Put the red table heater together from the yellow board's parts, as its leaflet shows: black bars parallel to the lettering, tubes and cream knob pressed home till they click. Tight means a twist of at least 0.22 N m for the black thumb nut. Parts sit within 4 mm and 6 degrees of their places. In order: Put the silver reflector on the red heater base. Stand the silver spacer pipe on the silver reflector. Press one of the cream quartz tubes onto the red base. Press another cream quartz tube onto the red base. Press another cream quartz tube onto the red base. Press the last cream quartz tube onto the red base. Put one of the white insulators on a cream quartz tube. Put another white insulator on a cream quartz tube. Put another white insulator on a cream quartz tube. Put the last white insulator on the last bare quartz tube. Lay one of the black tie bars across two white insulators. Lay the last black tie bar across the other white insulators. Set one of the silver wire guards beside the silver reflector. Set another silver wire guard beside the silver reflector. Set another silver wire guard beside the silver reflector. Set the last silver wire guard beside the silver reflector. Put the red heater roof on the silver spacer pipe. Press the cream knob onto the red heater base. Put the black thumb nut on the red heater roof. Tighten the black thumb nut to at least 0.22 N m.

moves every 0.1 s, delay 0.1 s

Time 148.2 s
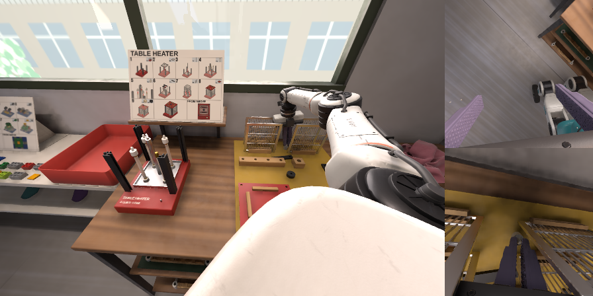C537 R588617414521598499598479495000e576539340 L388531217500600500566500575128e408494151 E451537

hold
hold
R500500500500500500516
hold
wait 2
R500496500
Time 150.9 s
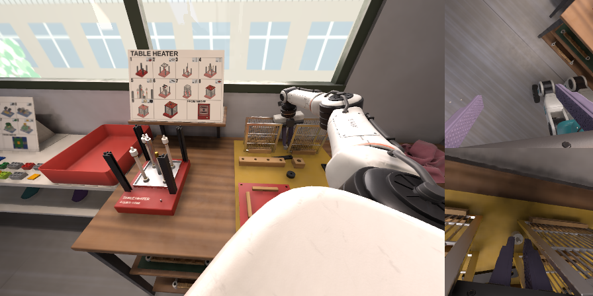C537 R589617413521598499598479495016e577539340 L388531217500600500566500575128e408494151 E451537

R501499500500500500484
hold
R500500500
hold
hold
hold
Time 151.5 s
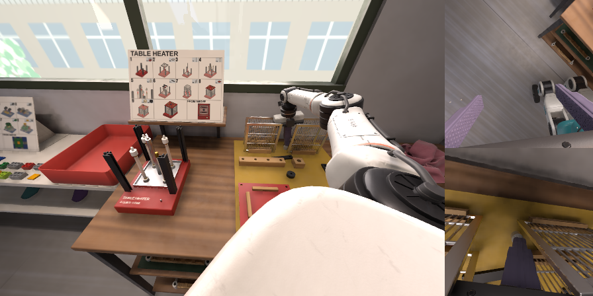C537 R589617413521598499598479495000e577539340 L388531217500600500566500575128e408494151 E451537

R500500500500500500516
hold
hold
hold
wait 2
R500499500
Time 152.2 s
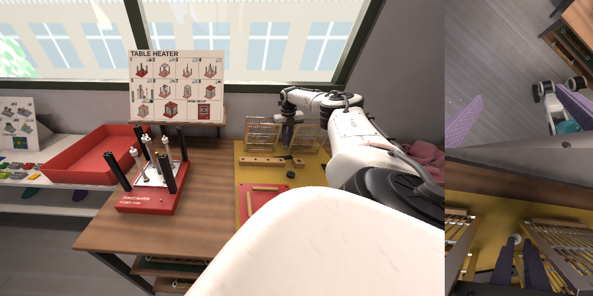C537 R589617414521598499598479495016e577539340 L388532217500600500566500575128e408494151 E451537

R500492500
R500483500
R500476500e503490498 Le500500500
R500476500
R500482500
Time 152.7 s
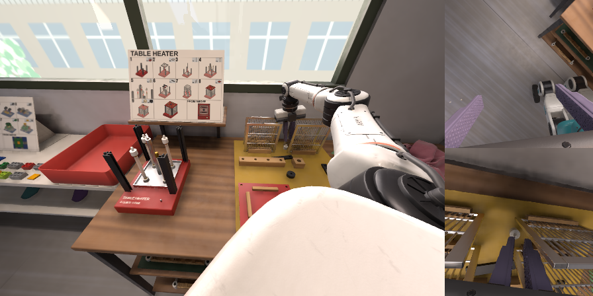C537 R589609414521598499598479495016e578537339 L388531217500600500566500575128e408494151 E451537

R500490500
R501496500
R501499500
hold
hold
R500509501503499500500
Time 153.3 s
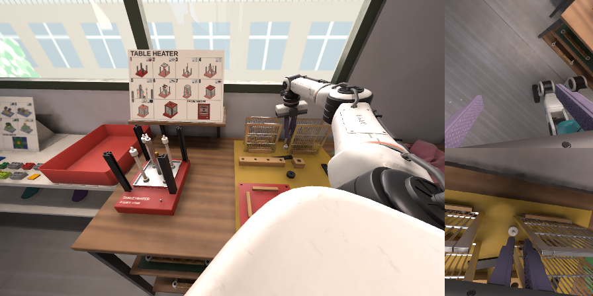C537 R589605414521598499598479495016e578535339 L388531217500600500566500575128e408494151 E451537

R500517502504499500500
R500519502503499500500
R499518501
R499517500
R500516500
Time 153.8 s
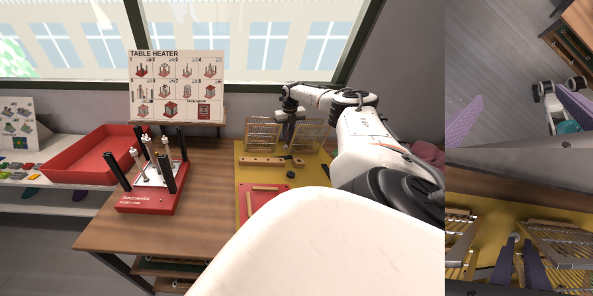C537 R589612414521598503598479495016e582537338 L388531217500600500566500575128e408494151 E451537

R500515500
R500512500
R500506500
hold
R500500500
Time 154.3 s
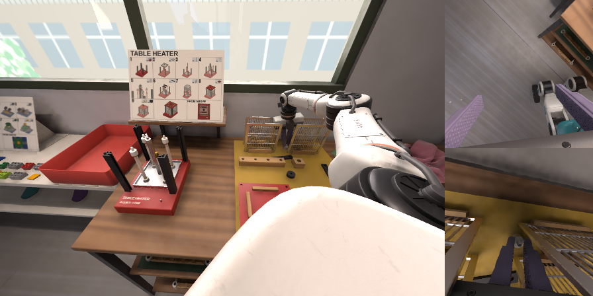C537 R589619414521598503598479495016e581539338 L388531217500600500566500575128e408494151 E451537

R500500500500500500484
hold
R500500500
hold
hold
hold
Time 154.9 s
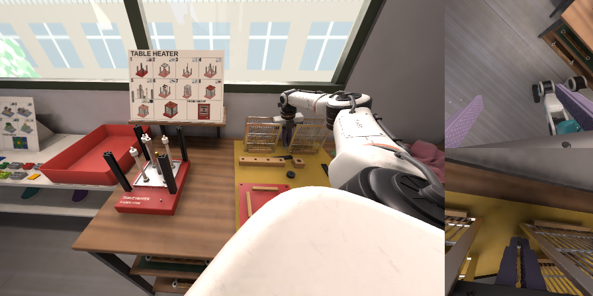C537 R589619414521598503598479495007e581539339 L388531217500600500566500575128e408494151 E451537

hold
hold
R501483500
R500463500
R500451500
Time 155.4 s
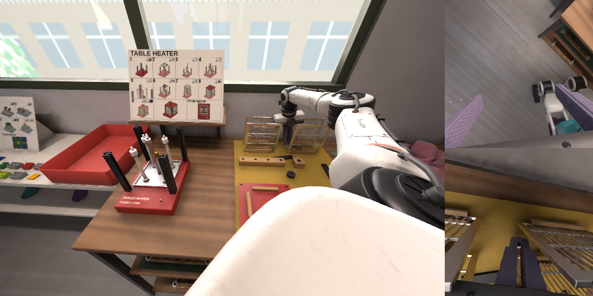C537 R589614414521598503598479495007e581538338 L388531217500600500566500575128e408494151 E451537

R500447500
R500446500
R500446500e491483503
R499447499e488479504
R496450498500499499500
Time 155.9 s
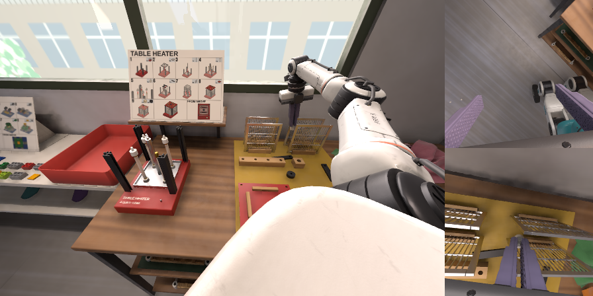C537 R589585414521598504598480495007e581532338 L388531217500600500566500575128e408494151 E451537

R486461493499495500500
R473474487499492500500
R462486482498489501500
R454494479498486502500
R451498477498484502500
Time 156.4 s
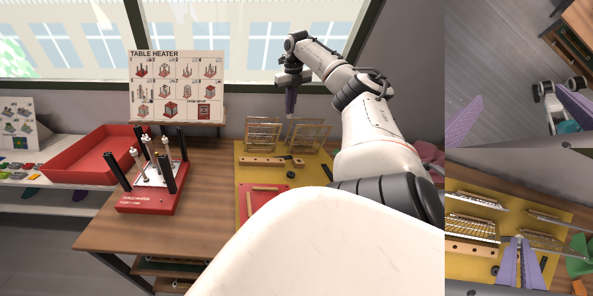C537 R573569407519598506597480512007e583529336 L388532217500600500566500575128e408494151 E451537

R450498476497484502500
R450498476497485503500
R449498477497485503500
R449498477497484503500e493492503
R449498476497484502500e491490503
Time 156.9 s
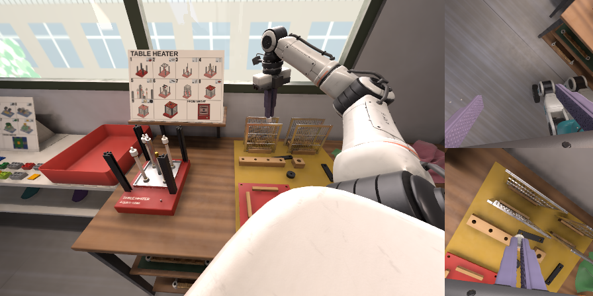C537 R548568396515599507591484537007e583530336 L388532217500600500566500575128e408494151 E451537

R450498476498485502500e489490504
R449498476498485503500
R449498477497484503500
R449498477497484503500
R449498476498485502500
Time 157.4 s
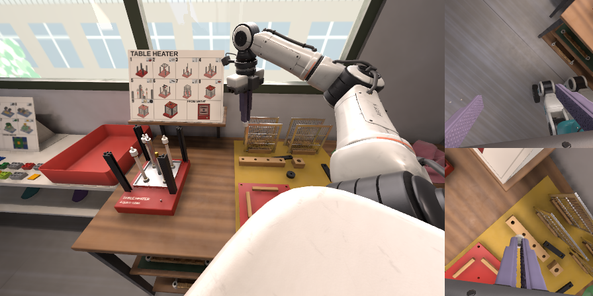C537 R522567383509599507577488563007e576524339 L388532217500600500566500575128e408494151 E451537

R449498476498485502500
R450497476498484502500e473486505
R451497477498484503500e474485503
R451497477498485503500
R451498476498485502500
